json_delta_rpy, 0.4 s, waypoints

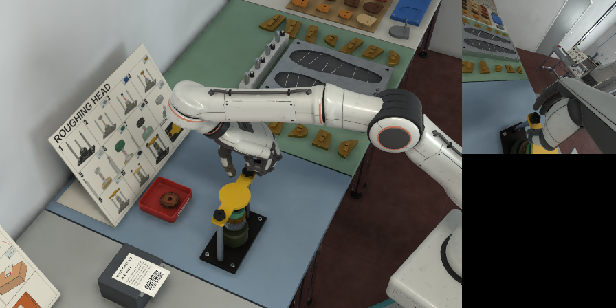R 579 245 204, 0 0 -100, -53 -85 1, 47, tips 23 28 178, 34 96 178, 9 95 177, -14 58 88, -31 56 79. Base. Camera -92 1006 1350, 47 -49 -73, -72 -69 0

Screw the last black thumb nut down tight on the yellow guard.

{"arm": {"position": {"x": -7.2, "y": -6.9, "z": 40.0}, "rotation": {"roll": -0.1, "pitch": 0.1, "yaw": 21.5}, "grip": 0.32, "thumb": {"thumb_x": -2.1, "thumb_y": 2.9, "thumb_z": -0.5}, "index": {"index_x": -1.0, "index_y": 5.0, "index_z": 0.0}, "middle": {"middle_x": 0.0, "middle_y": 7.0, "middle_z": 1.0}, "ring": {"ring_x": 0.0, "ring_y": 0.0, "ring_z": 4.6}, "little": {"little_x": 1.0, "little_y": -1.0, "little_z": 5.0}}, "base": {"forward": -0.1, "left": 0.1, "turn_left": 0.0}}
